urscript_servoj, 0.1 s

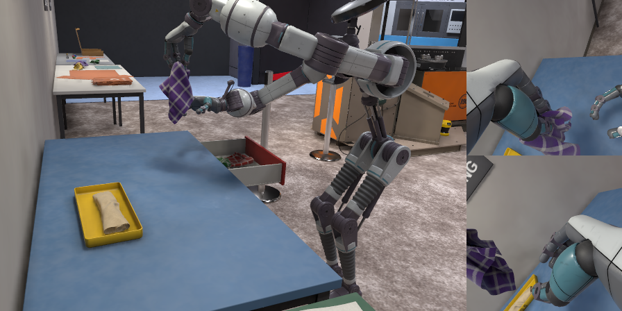R joints 70 39 -54 111 -8 -44 149, 843 -34 1067, 59 80 -12, 81 -59 0, 40, tips 21 28 153, 30 88 155, 6 88 155. L joints 125 25 -77 65 94 -72 -5, 913 35 1252, -2 -1 -100, -70 72 1, 0, tips 19 -43 154, 30 -63 155, 6 -64 154. Torso joints 450. Base. Camera 1294 1514 1433, -36 -87 -33, -93 37 4
servoj([1.2210, 0.6800, -0.9393, 1.9334, -0.1427, -0.7687, 2.6022]) # right
rq_move(170) # right
set_thumb([0.021, 0.028, 0.153]) # right
set_index([0.030, 0.088, 0.155]) # right
set_middle([0.006, 0.088, 0.155]) # right
servoj([2.1878, 0.4331, -1.3467, 1.1272, 1.6482, -1.2597, -0.0791]) # left
rq_move(255) # left
set_thumb([0.019, -0.043, 0.154]) # left
set_index([0.030, -0.063, 0.155]) # left
set_middle([0.006, -0.064, 0.154]) # left
set_torso([0.450])
set_base([0.000, 0.000, 0.0000])

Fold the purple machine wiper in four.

servoj([1.2133, 0.6626, -0.9366, 1.9340, -0.1767, -0.7944, 2.6186]) # right
set_thumb([0.022, 0.028, 0.153]) # right
servoj([2.2087, 0.4356, -1.3877, 1.1645, 1.5683, -1.2293, 0.0980]) # left
set_thumb([0.025, -0.079, 0.139]) # left
set_index([0.028, -0.040, 0.144]) # left
set_middle([0.006, -0.054, 0.149]) # left
set_base([0.000, 0.000, 0.0001])
